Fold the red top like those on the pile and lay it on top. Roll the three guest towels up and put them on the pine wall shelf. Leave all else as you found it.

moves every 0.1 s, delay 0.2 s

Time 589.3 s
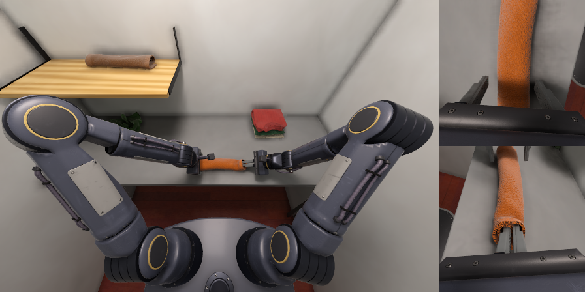C552 R526656344424559528498455589004e582549300 L475657344514591540500540408082e423543297 E500552

L499504502
L499505502501500500464
R500500500 L500505503501500500500
L500503502501500500490
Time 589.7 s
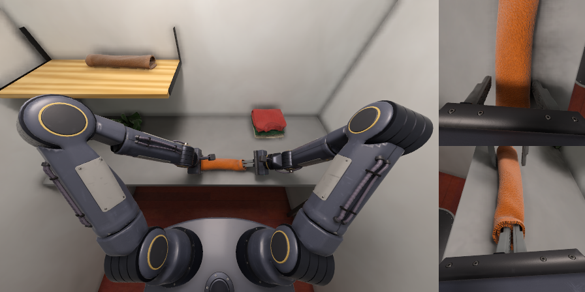C552 R526656344424559528498455589004e582549301 L475658345514591540500540408059e423544299 E500552

L500502501500500500490
L500502500500500500490
L500502500501500500490
hold
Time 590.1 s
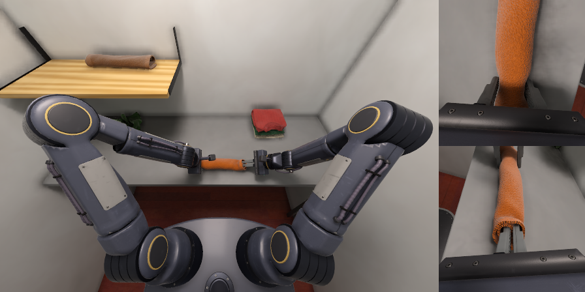C552 R526656344424559528498455589004e582549301 L475659346514591539499540408046e424545300 E500552

L499501499500500500490
L499501499500500500490
L499500499500500500490
L500500499500500500493
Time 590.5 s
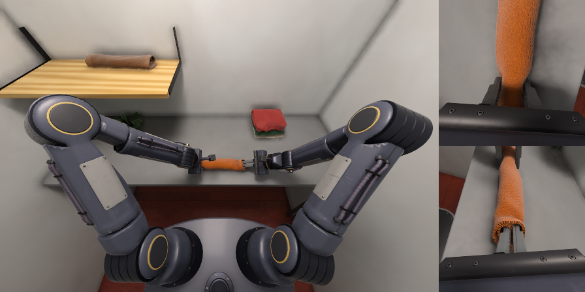C552 R526656344424559528498455589004e582549301 L475660346514590540500541409028e424545301 E500552

hold
R500499499500500499500
L499500500500500500504
hold
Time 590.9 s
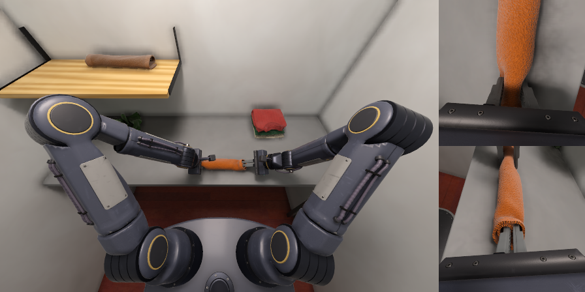C552 R526656344424559528497455589004e582549300 L475660346514590540500541409023e424545300 E500552

L499500499
L499500499500500500506
hold
hold
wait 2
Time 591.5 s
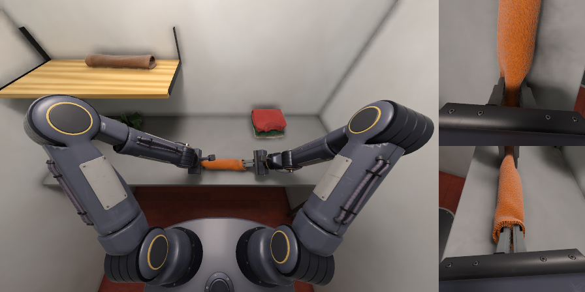C552 R526656344424559528497455589004e582549300 L475660346514590540500541409021e423545300 E500552

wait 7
R500500500500500500510
R500499500501499500509
hold
R502498499502499499500
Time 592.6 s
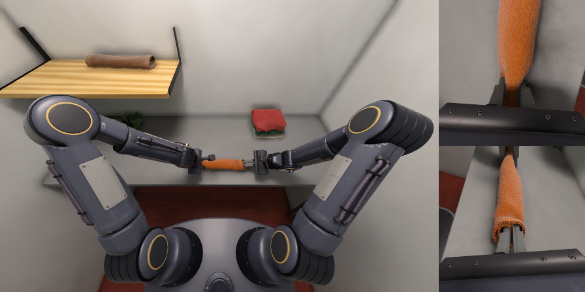C552 R526656344424559528497454589005e582549300 L475659346514590540500541409022e423545300 E500552

R504498498502498499500
R509497498503497499500
R513497498503497499500
R518496497504496498500
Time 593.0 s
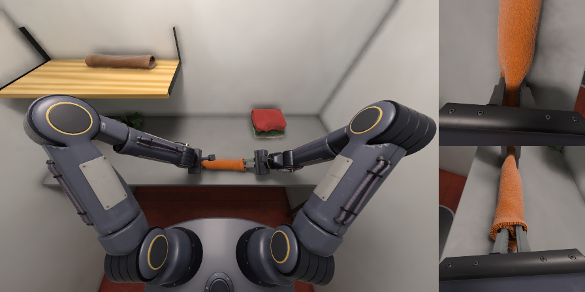C552 R528655344424559527494452587013e582548299 L475659346514590540500541409022e423545300 E500552

R521495497505495498500
R524494497506494498500
R525494497506494498500
R516496497
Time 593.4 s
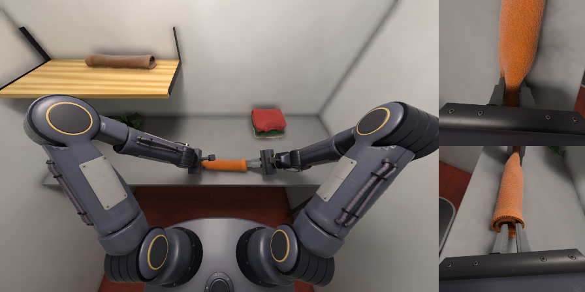C552 R538653343423559526486445583013e584547296 L475659346514590540500541409022e423545300 E500552

R506498498501498500500
R499499499500499500500
hold
R499499499502498499503
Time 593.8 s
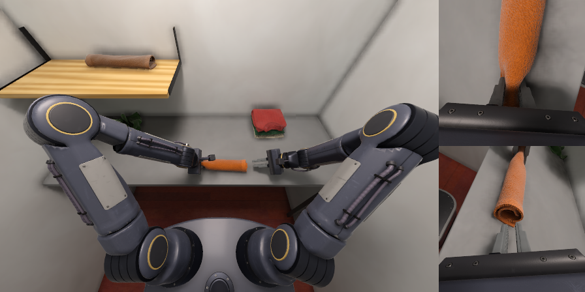C552 R541652343423559525483444581013e585547295 L475659346514590540500541409022e423545300 E500552

R500496499514488497500
R501492499527476494506
R502490499535470492500
R502491498536469492508
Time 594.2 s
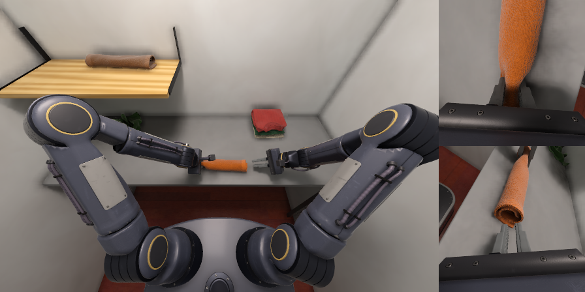C552 R541651343422558523468431565013e586547295 L475659346514590540500541409022e423545300 E500552

R501492498537469492500
R500492498537469492503
R500492498537470493500
R500493498538470493504
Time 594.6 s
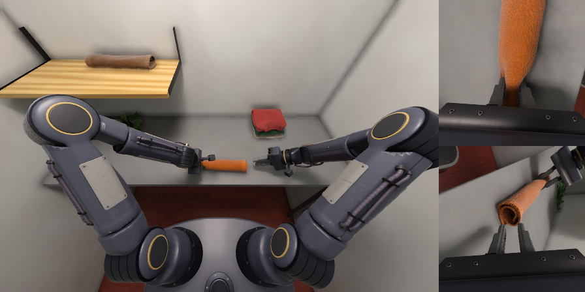C552 R541648342419556517443418504024e589547292 L475659346514590540500541409022e423545300 E500552

R500494499540470493500
R499494499540470493503e510504494
R498495499540469493500
R498494499542468493504
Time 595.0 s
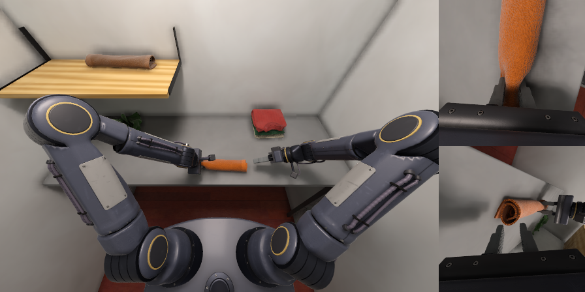C552 R542645342418556514448439440031e592548290 L475659346514590540500541409022e423545300 E500552

R498495499543468494500
R498495499544468494503
R497495499544467493500
R496495499544467493504
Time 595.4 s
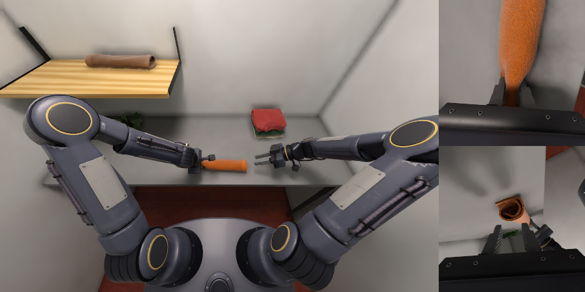C552 R541643342418557510488501401038e595549288 L475659346514590540500541409022e423545300 E500552

R496495499544467494500
R496496499544467494504
R496496499543467494500
R495496498543468494503
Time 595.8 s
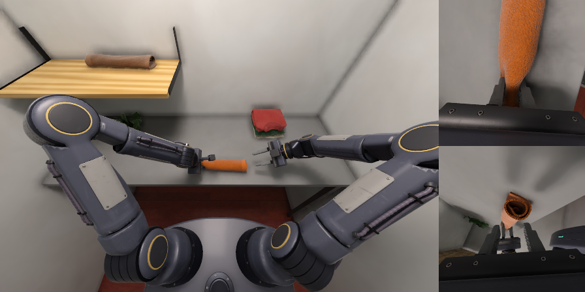C552 R539642342419559508534557425046e598549286 L475659346514590540500541409022e423545300 E500552

R495497499541469494500
R494497499541468494504
R494497499538470494500e510506496
R494497499537471494503
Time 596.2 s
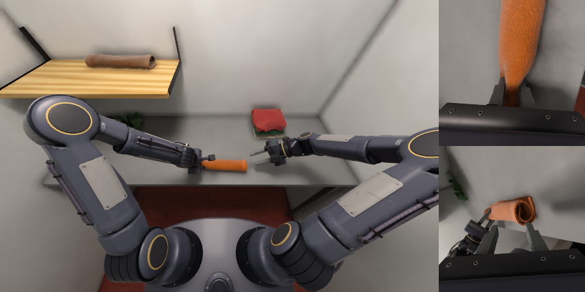C552 R538641342421561507558579480053e601551284 L475659346514590540500541409022e423545300 E500552

R494498498535472494500
R493499498533473494505
R491500498534473491500
R488500497534474487506
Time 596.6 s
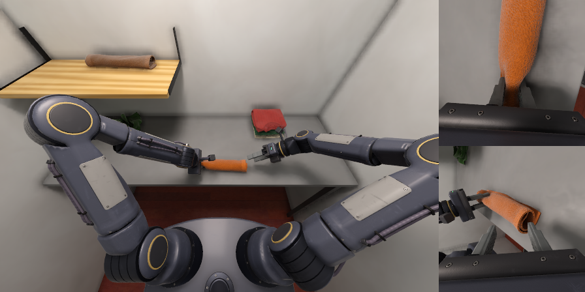C552 R535640342424564507559564549061e604553282 L475660346514590540500541409022e423545300 E500552

R484501496536473482500
R481502495537473478505
R479502495535474474500
R480502495531477472505
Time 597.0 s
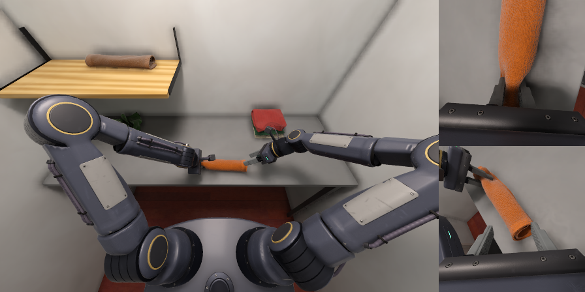C552 R528641340439577517541513590072e600549280 L475660346514590540500541409022e423545300 E500552

R481503495525481475500e461475500
R485503496518486479500e465482502
R487503497514489482505e465484502
R487503497512492483500e461484503 L500500499
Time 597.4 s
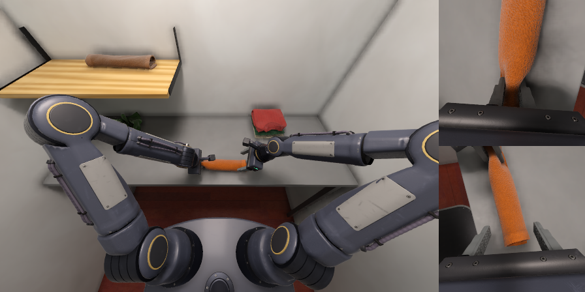C552 R522643339459586530517475595077e586539280 L475659346514590540500541409022e423545300 E500552

R487504497510494483500e460486505
R489507500507497486500e463492510
R492512504503500490500
R494517507501502493500
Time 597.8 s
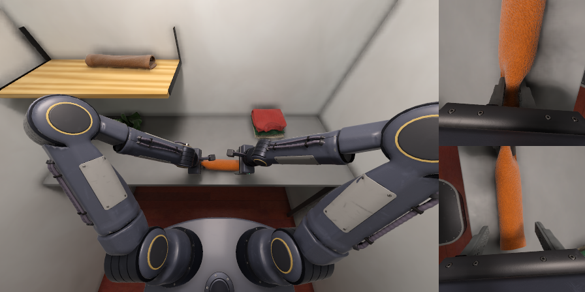C552 R517645339475589539500460592082e570533282 L475659346514590540500541409021e424545300 E500552

R495522509500503494500
R496522509500502495500
R497520509500502497488
R499513506
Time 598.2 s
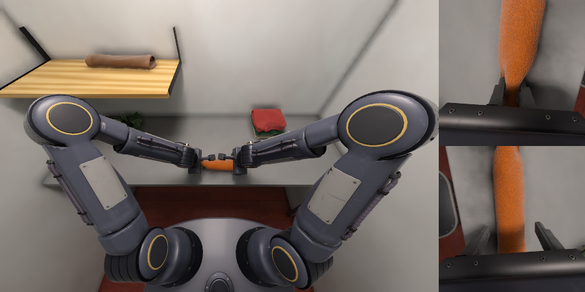C552 R515653342485590540499460592082e559535291 L475659346514590540500541409021e424545300 E500552

R499509504500501500476
R500505502500500500500
R500504501501500500487
R501503501
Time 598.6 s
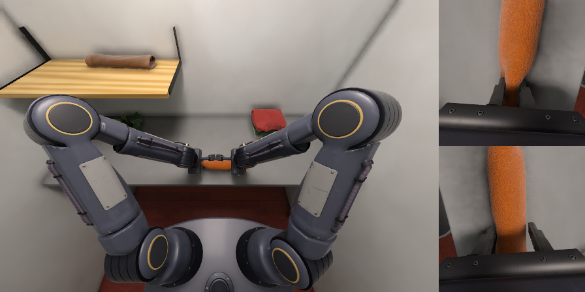C552 R515658344486591540500460592051e555537296 L475659346514590540500541409021e424545300 E500552

R500503500500500500490
R500503500500500500490
R500503500500500500490
R501502500500500500490
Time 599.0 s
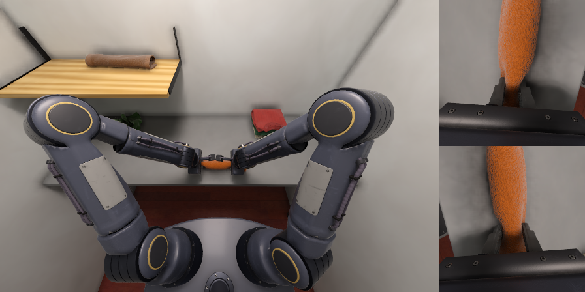C552 R515659345486590540500459591036e554538297 L475659346514590540500541409021e424545300 E500552

R501501501500500500490
R501501501500500500490
hold
hold
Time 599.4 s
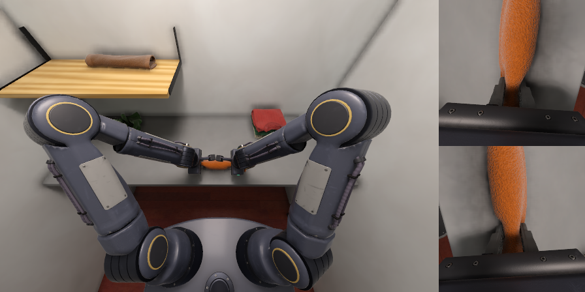C552 R515660345486590540500459591028e553538297 L475659346514590540500541409021e424545300 E500552

R501500500500500499494
hold
R501500500500500500495
hold
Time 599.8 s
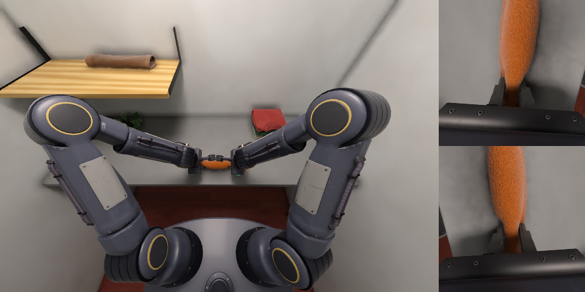C552 R515659345486591540500460591024e553538297 L476659346514590540500541409021e424545300 E500552

R501501499
hold
hold
hold
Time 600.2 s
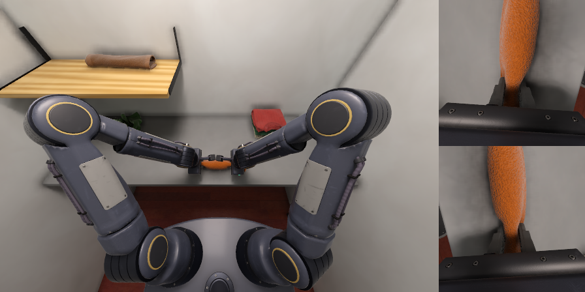C552 R515659345486590540500459591022e553538297 L476659346514590540500541409021e424545300 E500552

R501491500 L500491498
R501481500 L500481498
R500473499 L500473498
R501471498 L500471498
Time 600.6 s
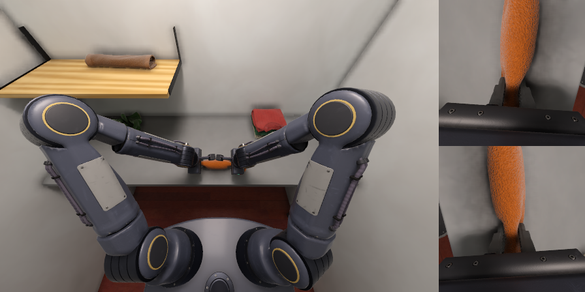C552 R515655345486591540500460591022e555537294 L475655345514591540500541409021e423543297 E500552

R500469498 L500469497
R500468498 L500468497
R500466498 L500466497
R500464498501500500500 L500463497501500500500
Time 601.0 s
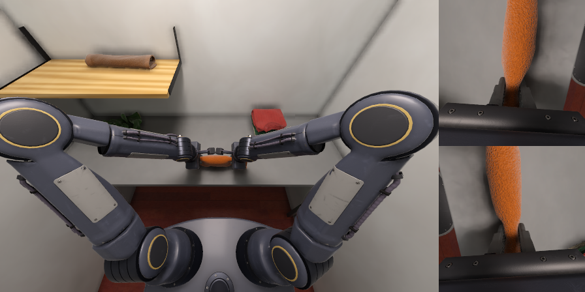C552 R515644345486591540500460591022e564534286 L475644345514591540500541409021e421538287 E500552

R500463497502500500500 L500462497502500500500
R500460497503500500500 L500460497502500500500
R501458497503500500500 L500459496503500500500
R500456497504501500500 L500457496504500500500
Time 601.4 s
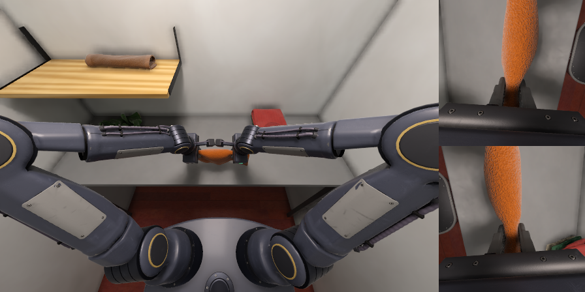C552 R515629344486590542500458591022e570531276 L475629344514590542500542409021e418534275 E500552

R500456495504501500500 L500455496505500500500
R500454495505500500500 L500453496505500500500
R500451495506500500500 L500451495505500500500
R500448495506500500500 L500449495506500500500
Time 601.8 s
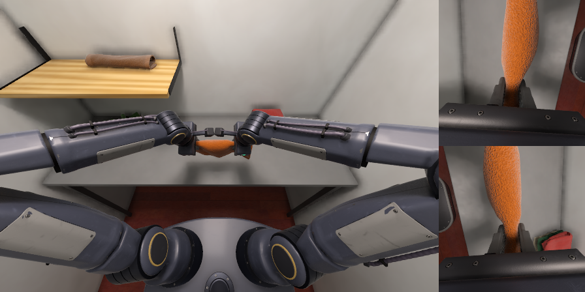C552 R515608342486587548500452588021e574530264 L475608342514587548500548412021e419531260 E500552

R500447494506500500500 L500447494506500500500
R501449495506500500500 L500449495506500500500
R501466496505500499500 L500466496504500500500
R500486498 L500487498
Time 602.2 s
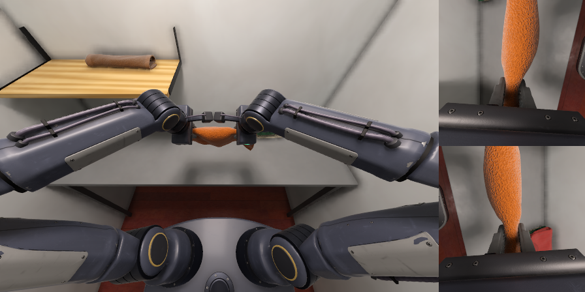C552 R515587341486583555500445583021e578530254 L475587341514583554500555416021e420530248 E500552

L500498500
hold
hold
hold
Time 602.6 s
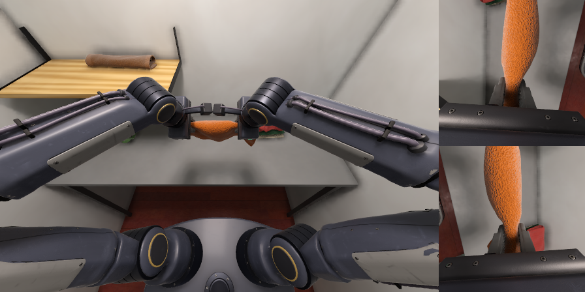C552 R515586340486582555499444583021e578530253 L475586341514582555500555417021e420530246 E500552

hold
L499500499
hold
hold
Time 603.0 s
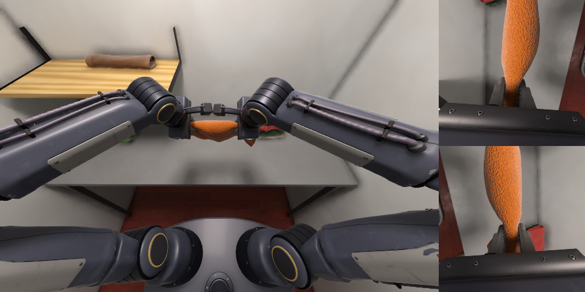C552 R515586340486582555500444583021e578530253 L475586341514582555500555417021e420530246 E500552

L500500499501500501500
hold
hold
hold
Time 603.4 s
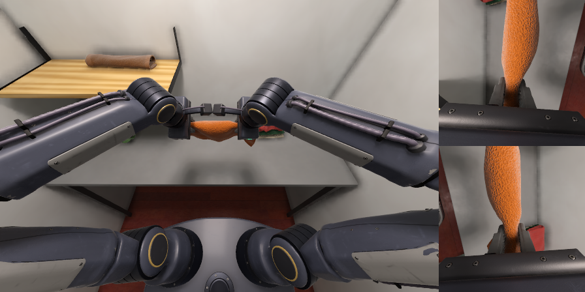C552 R515586340486582555500444583021e578530253 L475586341514582555499556417021e420530246 E500552

hold
R500497499 L500497499
R500492499e500493500 L500492499e501492499
R500485499e500484500 L500484499e501484499
R500478499e500478500 L500477499e501478499
R500473499e500478499 L500473499e500478499
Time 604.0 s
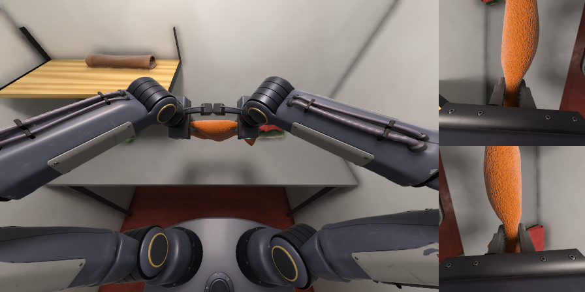C552 R515586340486582555500444583021e578529253 L475586340514582555499556417021e420529246 E500552

R500472499e500478499 L499473499e500478499
R500476499e500478499 L500476499e500478499
R500478499e500478500 L500478499e500478500
R501477499e500478500 L500477499e500478500
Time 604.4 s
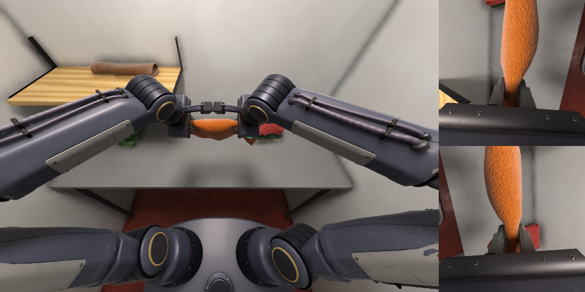C552 R515585340486582555500444583021e578529253 L475585340514582555499556417021e420529246 E500552

R501477499e500478500 L500477499e500478500
R500478499e500478500 L500478499e500478500
R500478499e500478500 L500478499e500478499
R500477499e500478500 L500477499e500478499
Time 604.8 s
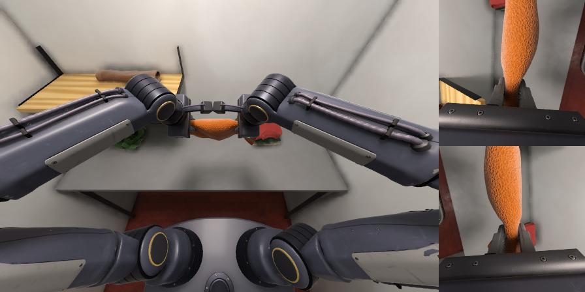C552 R515585340486582555500444583021e578530253 L475585340514582555499556417021e420530246 E500552

R500478499e500478500 L500478499e500478499
R500482499e500478500 L500481499e500478500
R500487499e500480501 L500487499e500480500
R500494499 L500494499
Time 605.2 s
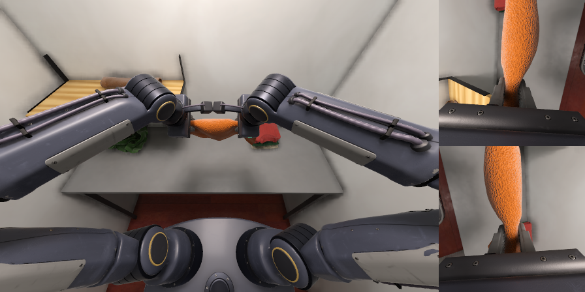C552 R515585340486582555500444583021e578530253 L475585340514582555499556417021e420530246 E500552

hold
hold
hold
hold
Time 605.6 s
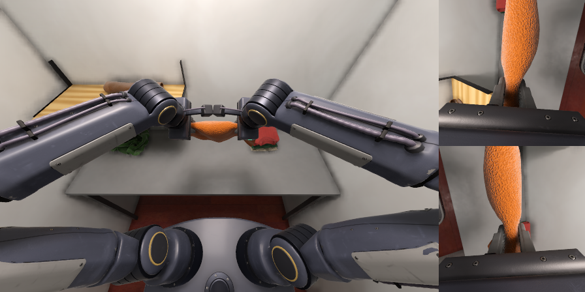C552 R515587340486582555500444583021e578530253 L475587340514582555499556417021e421530246 E500552

hold
B501504500
B502512500
B504523500
B506533500
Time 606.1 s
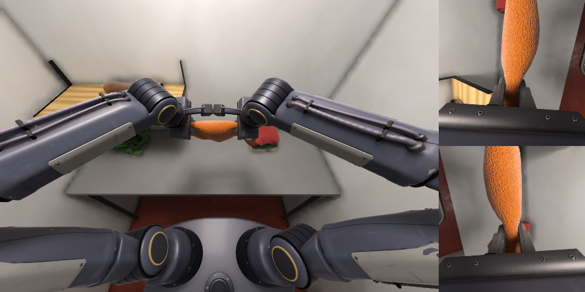C552 R514586341486582555500444583021e577530253 L475586340513582555499556417021e419530246 E500552

B508541500
B510549500
B511556500
B512562500
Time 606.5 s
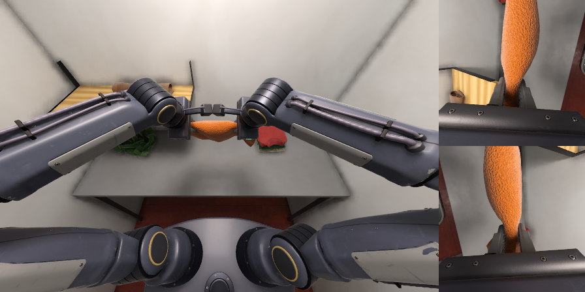C552 R514586341486582555500444583021e580530253 L475586340514582555499556417021e423530245 E500552

L499499499 B513567500
B514571500
B514571500
B514572499
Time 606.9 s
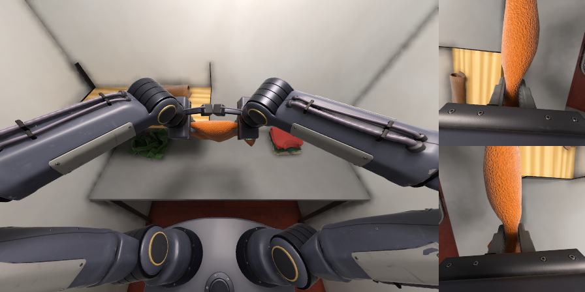C552 R515586340486582555500444583021e578530253 L475586340514582555499556417021e421530246 E500552

B513570499
B513568500
B512563500
B511559500
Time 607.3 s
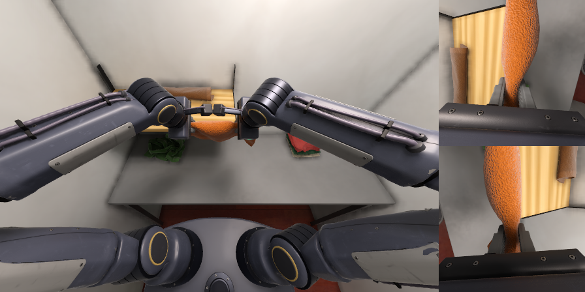C552 R515586340486582555500444583021e581530252 L475586341514582555499556417021e424530245 E500552

B510551500
B509544500
B507535500
B504526500
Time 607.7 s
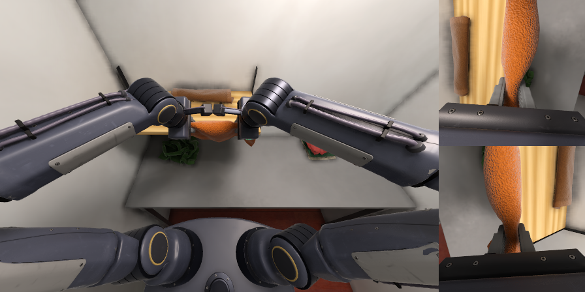C552 R515586340487582555499444583021e580530253 L475586340514582555499556417021e423530245 E500552

B503516500
hold
hold
hold
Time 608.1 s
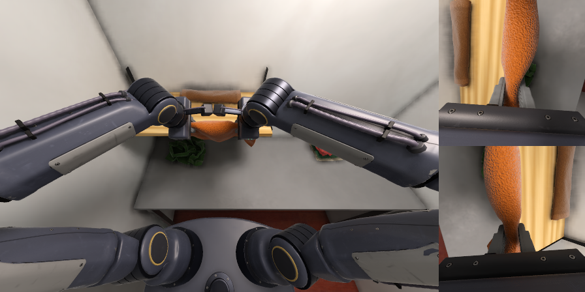C552 R515586340487582555499444583021e579530253 L476586340514582555499556417021e421530246 E500552

hold
hold
hold
hold
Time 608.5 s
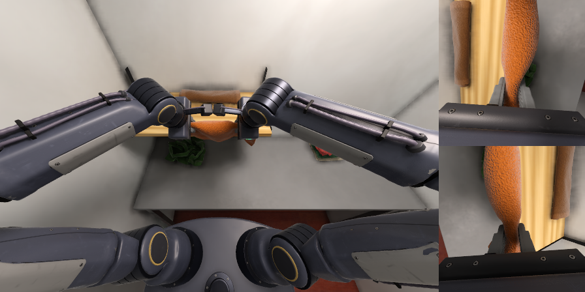C552 R515586340486582555500444583021e578530253 L475586340514582555499556417021e421530246 E500552

hold
hold
R499494502500500500497 L499494502
R498489505500500500506 L498489505500500500506
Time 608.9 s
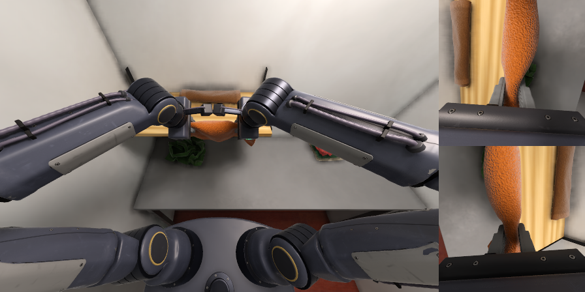C552 R515586341486582555500444583021e578530253 L475586341514582555499556417021e420530246 E500552

R497488509 L497488509
R497491512 L496491512
R496495519 L496494519
R496498526 L496498527
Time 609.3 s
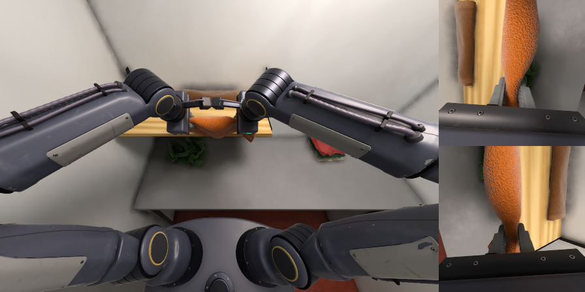C552 R513582345486582555499445583020e577530256 L474582345514582555499556417020e420530249 E500552

R495499537 L495500537
R495499545 L495500544
R496500543 L496499542
R497500535 L497499535
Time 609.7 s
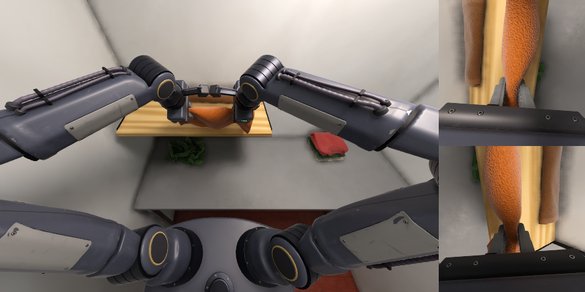C552 R511582361486583555499445583020e572530268 L472582361514583554499555417020e418531263 E500552

R498499529 L497498529
R498498530 L497499530
R497499540 L497500540
R496500549 L496500550
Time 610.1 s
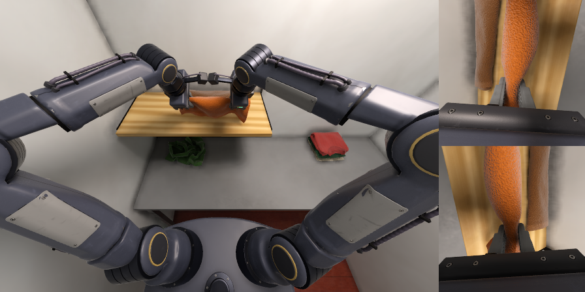C552 R510582374486583555499445583020e568532280 L471582374514583555499555417020e418534276 E500552

R496501551500500501500 L495501552500499500500
R496501545 L496500545
R498500532500501500500 L498499531500500500500
R499500519 L499500519
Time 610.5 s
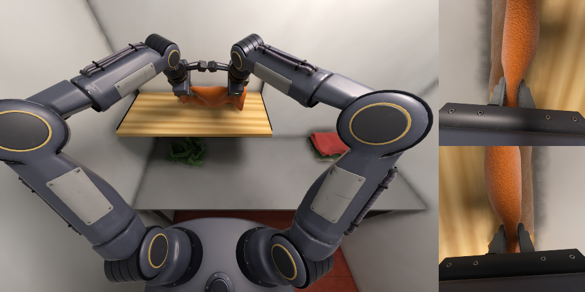C552 R509583392486583554500445584020e561538295 L469583392514583554500555416020e421541293 E500552

R499502508 L499503508
R500507502500500500500 L500507502500500500500
R501512498499500500500 L500512498
R501515496 L501515496499500500500
